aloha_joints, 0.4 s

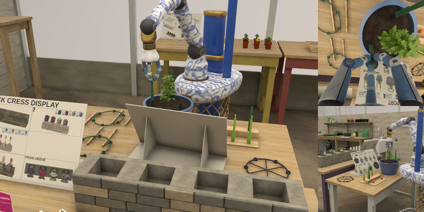R joints 19 25 25 91 -10 70 -83, 522 1 291, -6 2 -100, 0 100 2, 10, tips 0 -9 147, 13 8 147, -12 7 146. Torso joints 483. Base. Camera 1725 886 769, -76 -53 -39, -57 82 0
[0.334, 0.433, 0.438, 1.581, -0.166, 1.224, -1.441, 0.07, 0.000, -0.009, 0.147, 0.013, 0.008, 0.147, -0.012, 0.007, 0.146, 0.483, 0.000, 0.000, 0.000]

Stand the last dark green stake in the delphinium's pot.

[0.313, 0.389, 0.452, 1.472, -0.145, 1.373, -1.432, 0.27, 0.000, -0.026, 0.146, 0.023, 0.014, 0.146, -0.023, 0.013, 0.146, 0.483, 0.000, 0.000, 0.000]
